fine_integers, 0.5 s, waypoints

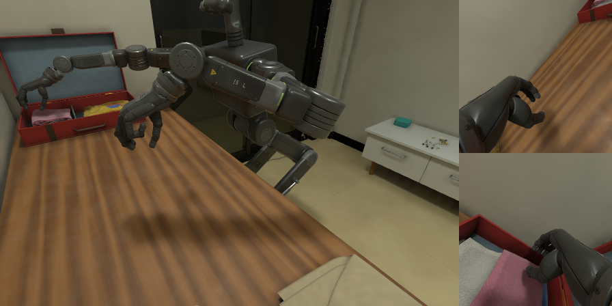R 807 -426 102, 30 0 -96, 96 0 30, 37, tips 15 21 124, 21 73 125, 4 73 125, -12 73 121, -28 74 109. L 536 325 192, 10 -4 -99, -93 35 -10, 30, tips 15 -24 125, 24 -69 125, 6 -69 125, -10 -40 66, -21 -39 59. Base. Camera 637 880 471, -46 -73 -51, -85 53 0
80692,-42591,10190,20618,20583,3107,3679,1495,2099,12429,2090,7273,12522,412,7282,12528,-1240,7276,12141,-2769,7448,10911,53560,32521,19232,-17595,25282,-1312,2975,1528,-2437,12470,2373,-6918,12529,640,-6906,12547,-968,-4018,6619,-2110,-3870,5943,0,0,0

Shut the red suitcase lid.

76578,-42162,17426,20847,20913,2611,3669,1488,2112,12430,2093,7253,12519,372,7320,12500,-1237,7283,12138,-2762,7455,10908,53548,32511,19243,-17594,25280,-1309,3021,1527,-2444,12470,2415,-7005,12571,637,-6902,12550,-975,-4035,6561,-2083,-3871,5943,-6,8,-2
